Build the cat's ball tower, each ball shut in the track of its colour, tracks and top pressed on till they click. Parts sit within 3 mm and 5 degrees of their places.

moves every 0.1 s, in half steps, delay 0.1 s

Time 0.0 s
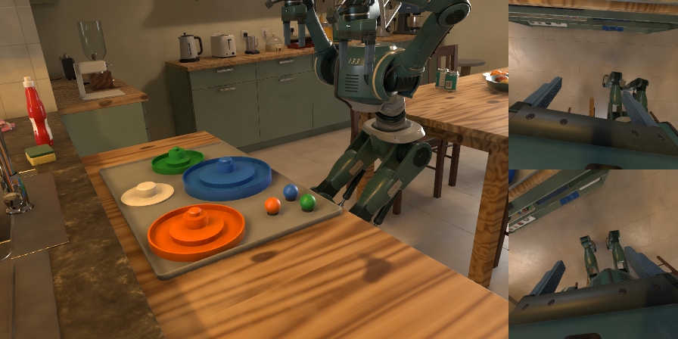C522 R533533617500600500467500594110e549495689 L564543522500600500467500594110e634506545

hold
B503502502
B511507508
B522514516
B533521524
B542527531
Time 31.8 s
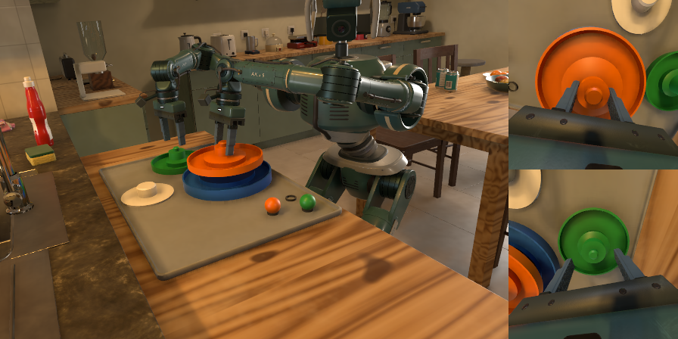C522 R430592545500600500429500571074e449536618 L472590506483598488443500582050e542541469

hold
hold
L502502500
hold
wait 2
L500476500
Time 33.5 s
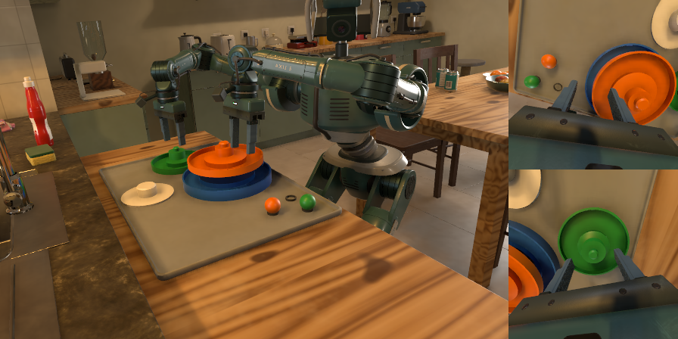C522 R430593545500600500429501571074e449537619 L487582480491599494439500579057e558539455

L547546420505496492500
L547548420505496492500
L544548424505496492500
L537542438505496494500e538520480
L527530455503498494500
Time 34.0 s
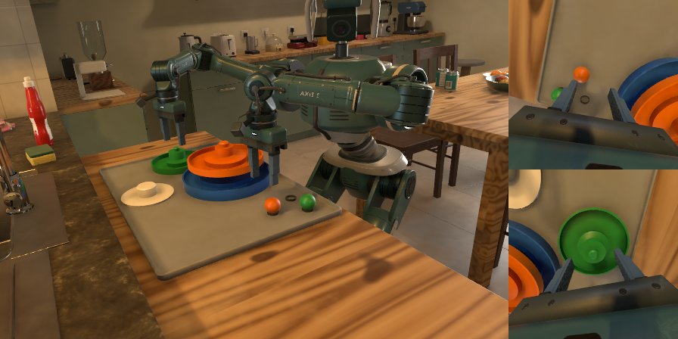C522 R430592545500600500429501571074e449537619 L499594460498600499436500577057e572548445

L514516477
L505506492
hold
hold
hold
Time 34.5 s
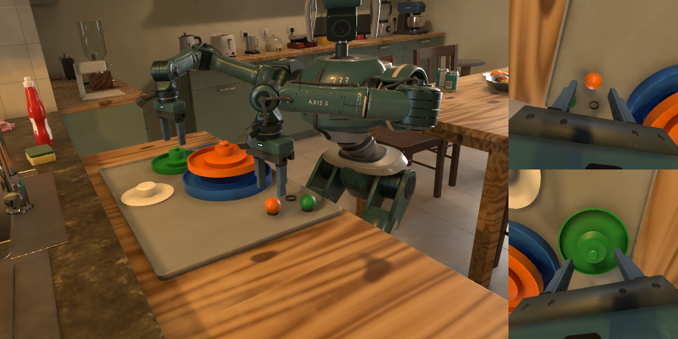C522 R430593545500600500429501571074e449537619 L502597456500600500436500577057e576550443

L500530500
L500556500
L500566498
L498552500
L500532500
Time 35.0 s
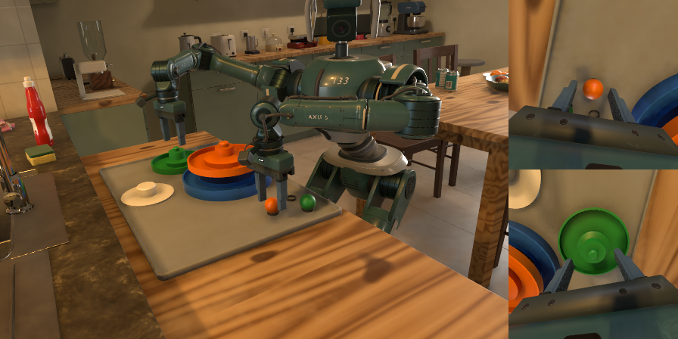C522 R430593545500600500429501571074e449537618 L502607455500600500436500577057e576554443

hold
hold
L500500500500500500475
hold
hold
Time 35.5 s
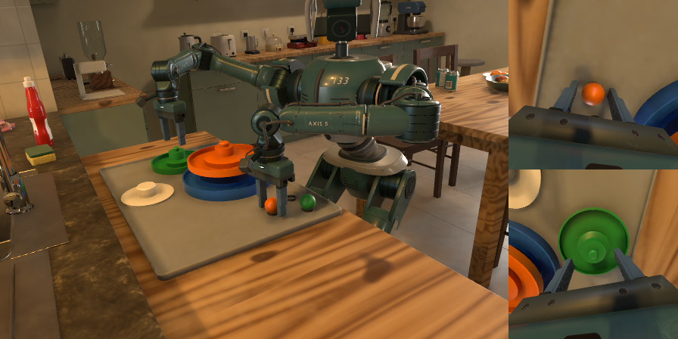C522 R430593545500600500429501571074e449536618 L502610456500600500436500577050e576556442

hold
hold
hold
hold
L500498500500500500495
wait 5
L500472504
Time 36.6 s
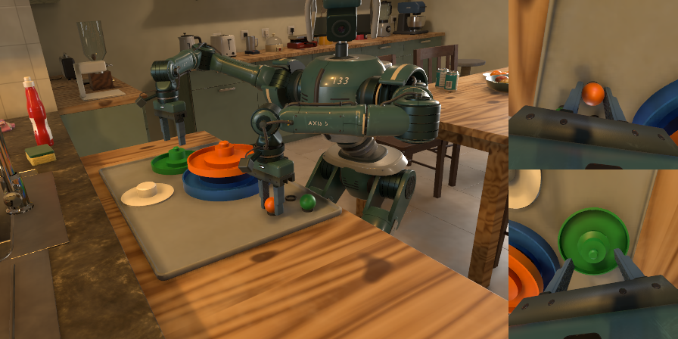C522 R430593545500600500429501571074e449536618 L502610456500600500436500577036e576556442

L497444512500502500500e495468506
L492424537500506500500
L487424565500508500500
L483434589500508500500
L481448601500508500500
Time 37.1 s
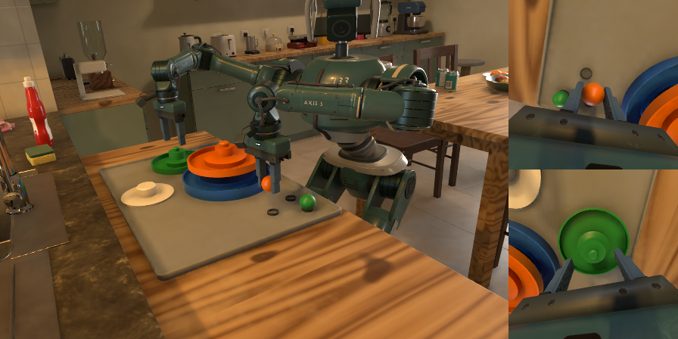C522 R430593545500600500429500571074e449537618 L500597463500600500438500579036e573549444

L479462606500508500500
L478470608502508500500e446472536
L478476610502508500500e443470542
L478482612500508500500
L478490612500508500500
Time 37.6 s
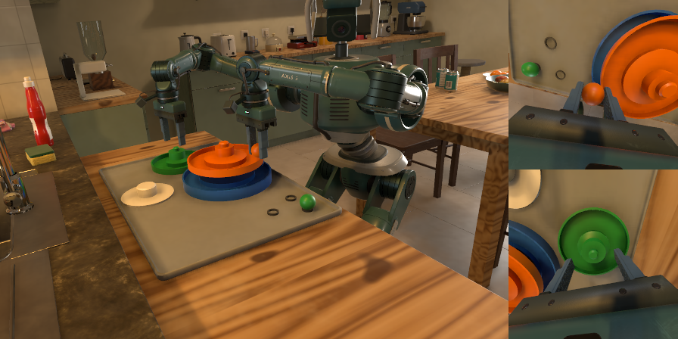C522 R430592545500600500429500571074e449537618 L495586490500600500444500583036e560541453

L478498608502508500500
L483506589502506500500
L487512565500506500500
L492510535
hold
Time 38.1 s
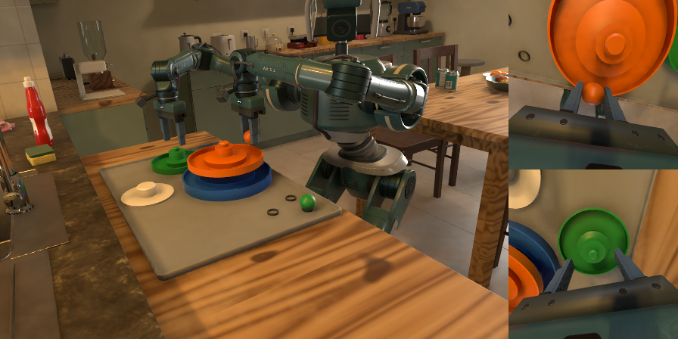C522 R430593545500600500429500571074e449536618 L490586515500600500449500586036e546539465

hold
hold
L500518500
L500536500
L500540498
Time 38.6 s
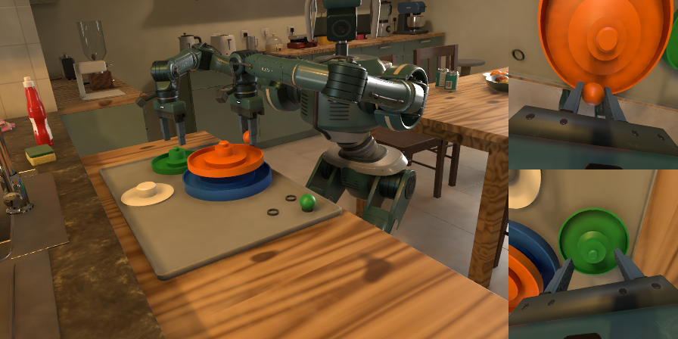C522 R430592545500600500429501571074e449536618 L490588516500600500450500587036e545540466

L500532498500500500513
L500518500
hold
hold
hold
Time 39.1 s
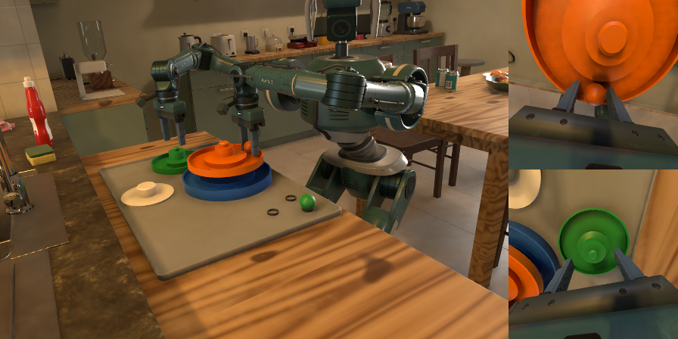C522 R430593545500600500429501571074e449536618 L490594516500600500450500587049e544544465

hold
R500528500 L500472500e504480504
R502554500e490532503 L502446496e510468503
R502562502 L512436477500498500500e525466489
R500550500500500500464 L527444451500494500509
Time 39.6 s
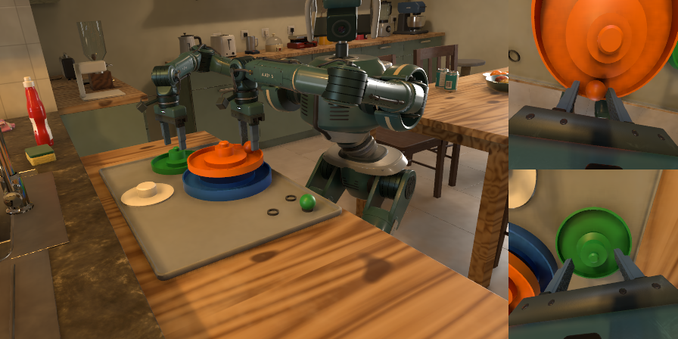C522 R431598545500600500429500571074e449539619 L490589516500600500450500587049e545540465

R500530498 L542462424500492500500
L550484409500492500500
L553502403500492500500
L555510403500494500500
L555518403500494500500
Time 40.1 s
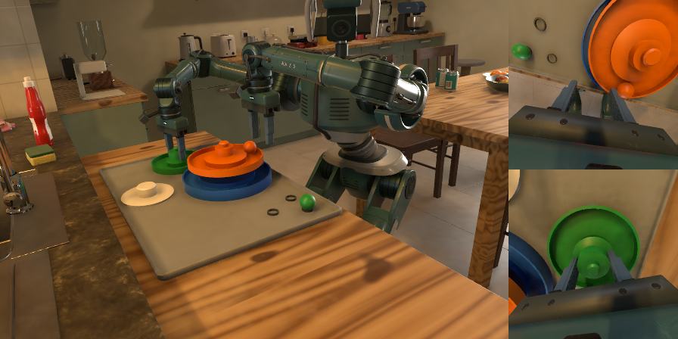C522 R431605545500600500429500571051e448542619 L500581497500600500445500583058e560539453

L555522403500492500500e585520457
L553528403500492498500e586520463
L552530405500492498500
L550538409500492498500
L547544415498492500500
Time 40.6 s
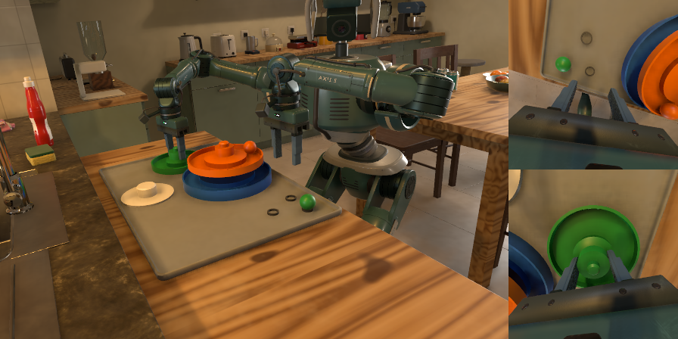C522 R431605545500600500429501571051e448542619 L514587472500600501439499580058e583545442

L537546434498494500500
L525542456500496500500
L512526479
hold
hold
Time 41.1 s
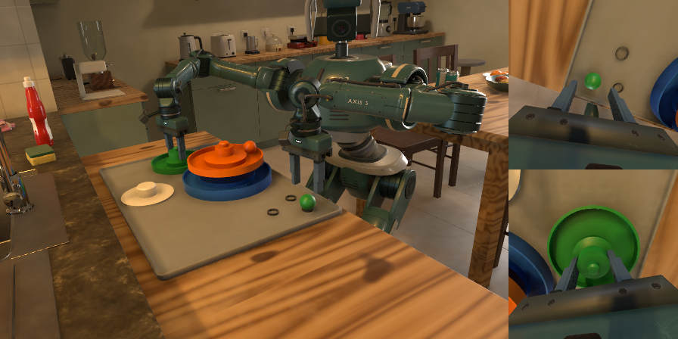C522 R431605545500600500429500571051e448542619 L523598457500600501436499577058e595552439

hold
hold
R502472500
R502442498
R507414495
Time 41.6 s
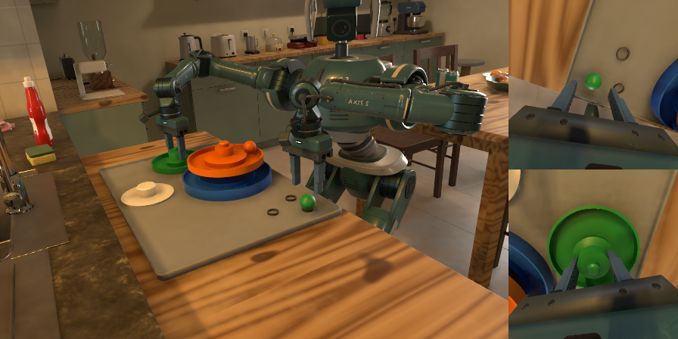C522 R431603545500600500429501571051e448542619 L523598457500600500436500577058e595552439

R513400487
R525396474
R538404464e512450465
R551420451e513448455
R561436440e512454445
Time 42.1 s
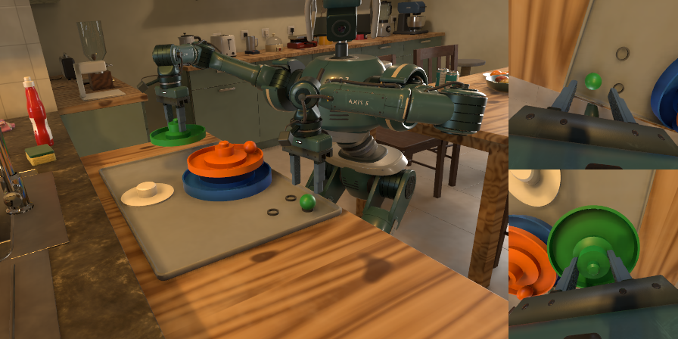C522 R436579540500600500429500571051e450533614 L523597457500600500436500577058e595552439

R570456429e511460437
R576472426e513464433
R578486424e515470431
R579498422e516476427
R579510422e518482425
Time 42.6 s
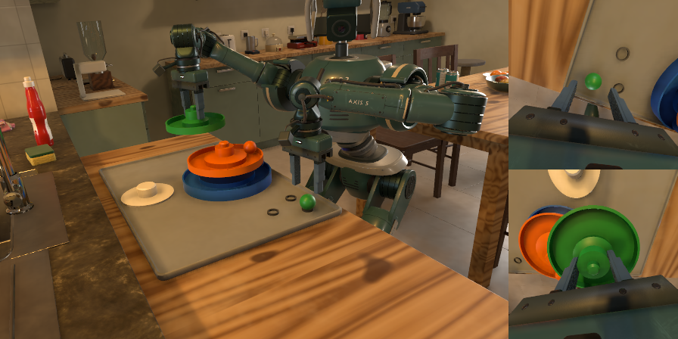C522 R454568523500600500429500571051e453522598 L523597457500600500436500577058e595552439

R574516425e520486426
R561518440e519492438
R545516454e513496455
R525510476
hold
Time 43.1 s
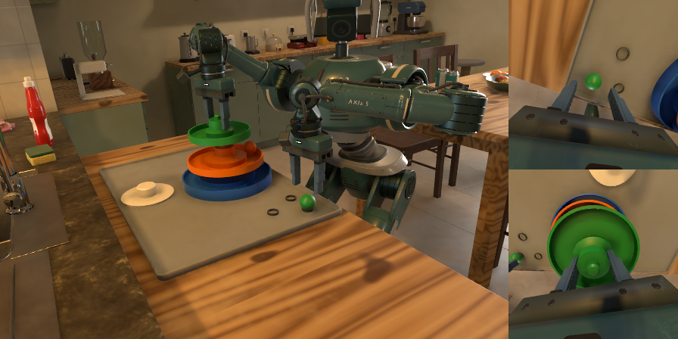C522 R471572506500600500429500571051e458519580 L523597457500600500436500577058e595552439

R500500500
hold
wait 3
R498500502
hold
hold
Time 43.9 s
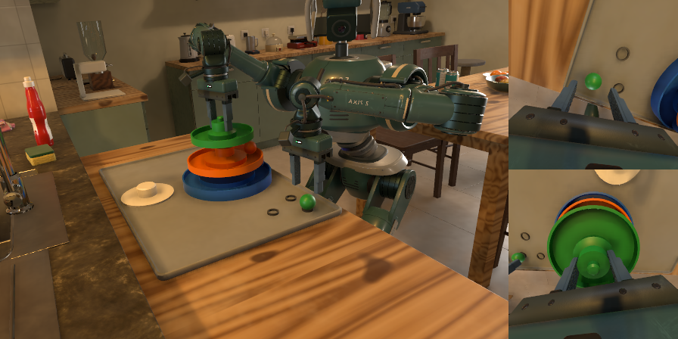C522 R472573505500600500429500571051e458519580 L523597457500600500436500577058e595552439

hold
R504508502
R506516505
R504520502
R500518500
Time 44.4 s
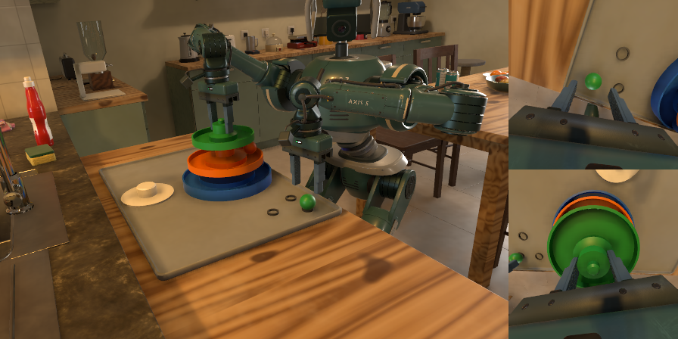C522 R473575506500600500429500571051e458520580 L523597457500600500436500577058e595552439

R498520500
R500522500
R500526500
R500532500
R500538500
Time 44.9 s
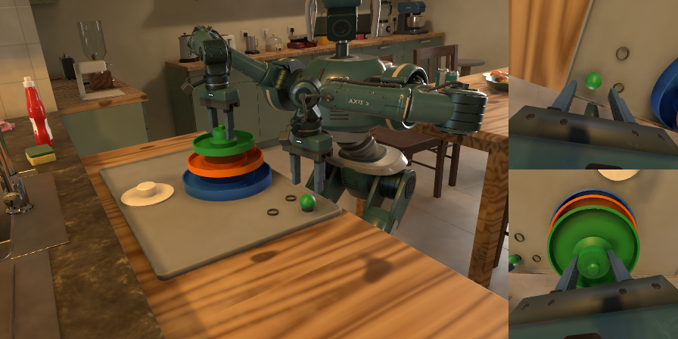C522 R473578506500600500429500571051e457521580 L523597457500600500436500577058e595552439

R500540500
R500528500
R500512500e502498500
R500500500
R500492500
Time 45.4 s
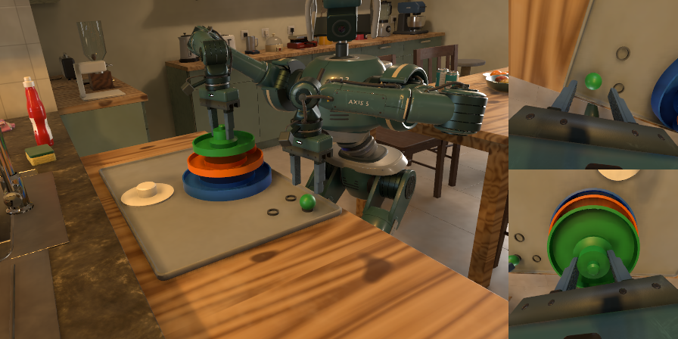C522 R473578506500600500429500571051e457521580 L523598457500600500436500577058e595552439

R500490500
hold
hold
R502490500
hold
R502494500500500500517
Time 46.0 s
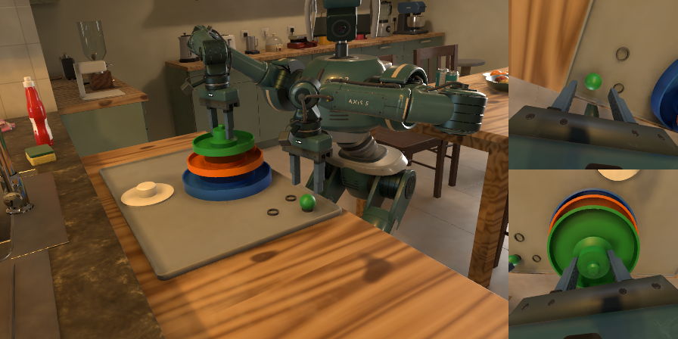C522 R473578506500600500429500571051e457521580 L523597457500600500436500577058e595552439

R500498500
R500504502500500500500
hold
hold
L500500500
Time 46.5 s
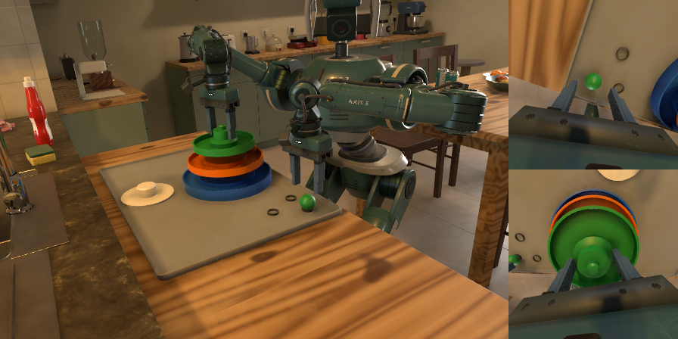C522 R473578506500600499429501571068e457521580 L523597457500600500436500577058e595552439

hold
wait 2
R500472500 L500528500
R496444500 L500556500
R480428498500502500500 L500564500
R456438497500504500506e512484501 L498552500500500500474
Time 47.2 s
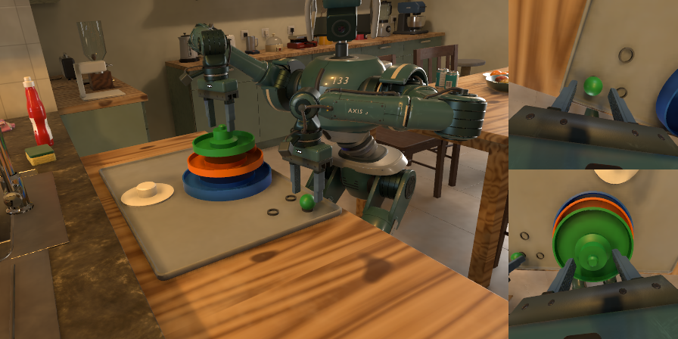C522 R472571506500600500429501571068e458519580 L523605457500600500436500577058e596555439

R426472496500506500500 L498530500
R404510494500508500500
R392538493500508500500 L500502500
R394548493500508500500 Le502492500
R400554493500508500500
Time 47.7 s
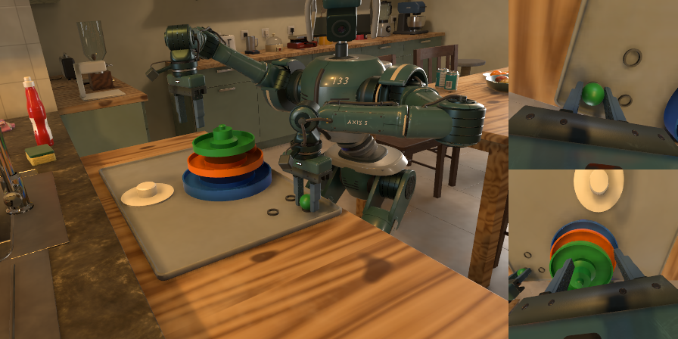C522 R450569504501600500434501575074e457522579 L523610457500600500436500577036e596558439

R402558494500508502500 L500500500
R404564494500508502500 L500500500500500500495
R406566494500508502500
R408568494500508502500
R414568493500506502500
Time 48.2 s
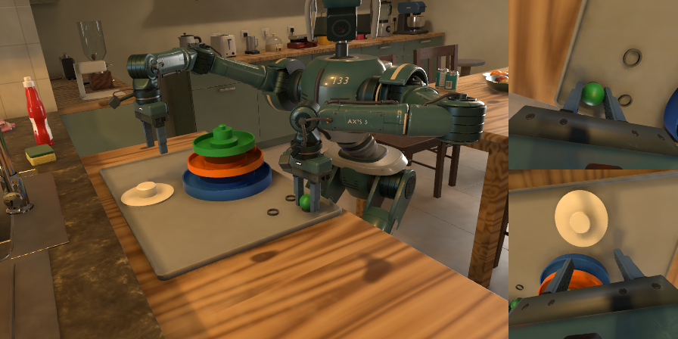C522 R425585502501600500440501580074e452533574 L523610457500600500436500577036e596557439

R432562495500506500500
R452550495
R476528497
hold
hold
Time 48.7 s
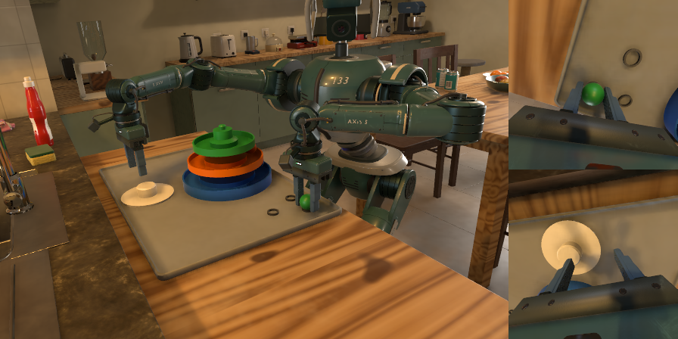C522 R412598501501600500442501582074e452544565 L523610457500600500436500577036e596557439

hold
L498472502
R500500500500502500500 L495444510500502500500
L481420528500504500500
L469416549500506500500
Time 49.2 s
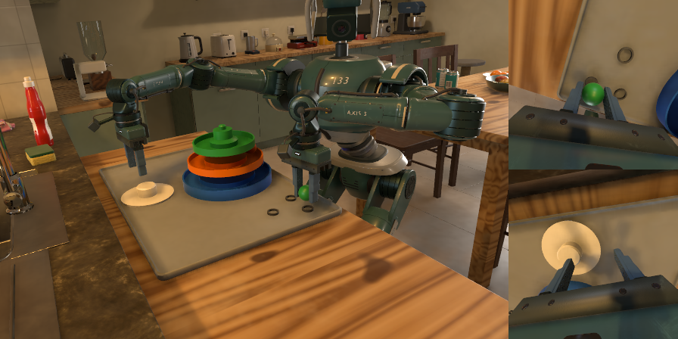C522 R412597501500600500443501582074e452544565 L522603458500600500436500577036e595555439

L457420566500508500500
L452430575500508500500e427456522
L447440581500506500500e420456530
L445446585500506500500e420458536
L445452587500506500500e419462542
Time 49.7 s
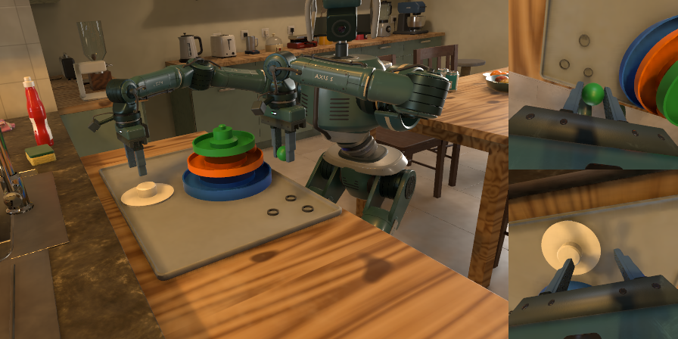C522 R412597501501600500443501582074e452544565 L510584477500600500441500581036e579544444

L442458588500508500500e421466548
L442462590500508500500
L440468590500506500500
L440474592500506502500
L442484590500508502500
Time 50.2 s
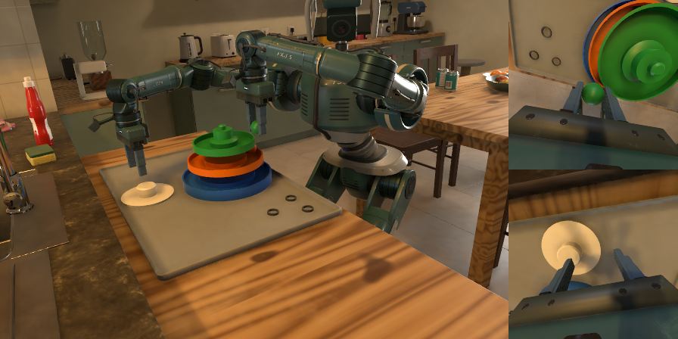C522 R412597501500600500443501582074e452544565 L494574500501600500446501584036e557535457

L452500573
L466514551502504500500
L483514524
L493506507
Le502492502
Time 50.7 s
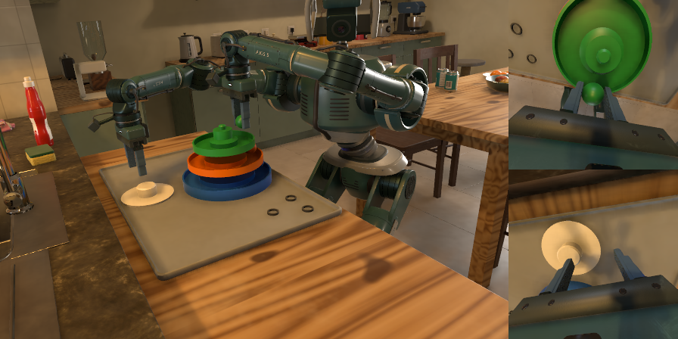C522 R412597501501600500443501582074e452544565 L485574514500600500449500586036e544535469

hold
hold
L500518500
L500536500
L500542498
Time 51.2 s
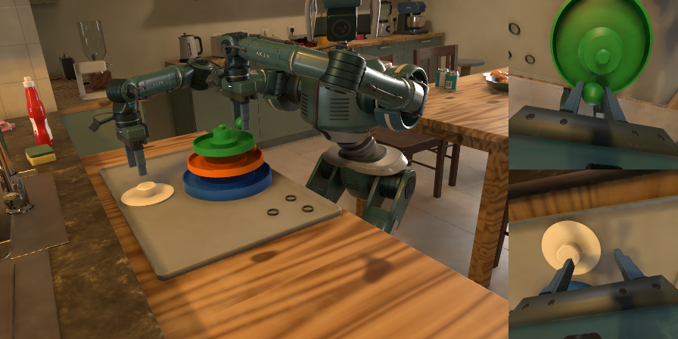C522 R412597501501600500443501582074e452544565 L485577514500600500450500586036e544534469

L500532498500500500513
L500518500
hold
hold
hold
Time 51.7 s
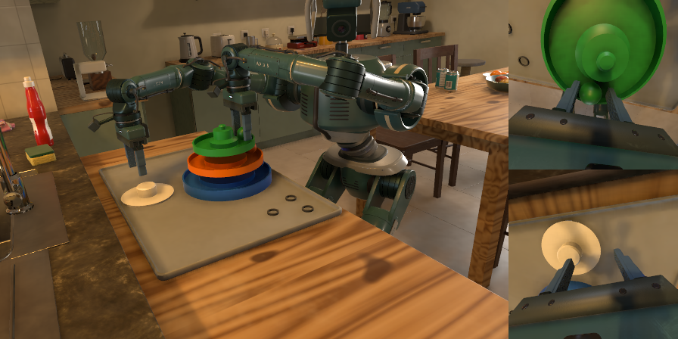C522 R412597501501600500443501582074e452544565 L485582514500600500450500586049e544538468

hold
hold
R510498481 L500476500
R522498462 L502454498
R534506447 L514442485
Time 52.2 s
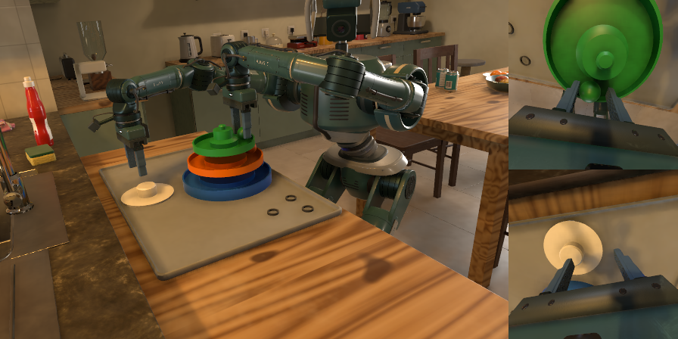C522 R414597499501600500443501582074e453544564 L485579514500600500450500586049e544537468

R534518447 L527448471
R522540462 L547462451
R508556483 L563478436e570480447
R500554498 L570492427e587476443
R500540500500500500464 L570496425e586488445
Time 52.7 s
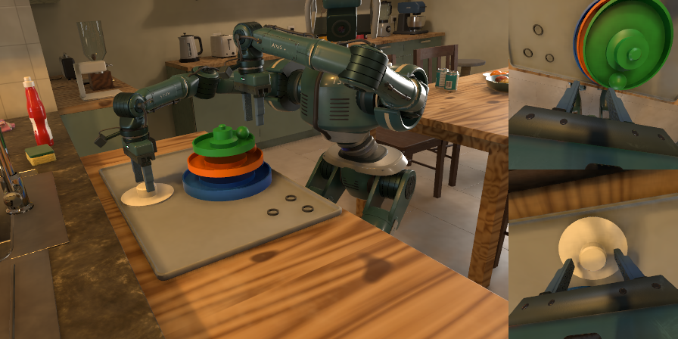C522 R419606490501600500443500582074e457549555 L496569502500600500450500586049e554532462

R500520500 L570502425
L570504425
L570506427
L568506431
L556508442
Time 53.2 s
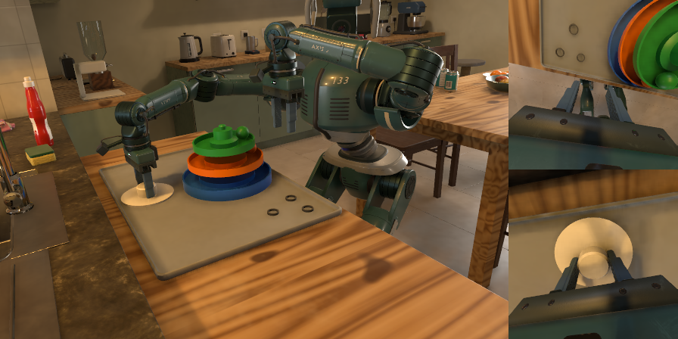C522 R419610490501600500443500582051e456551556 L514570483500600500450499586049e576533448

L541506458
L520504478
hold
hold
hold
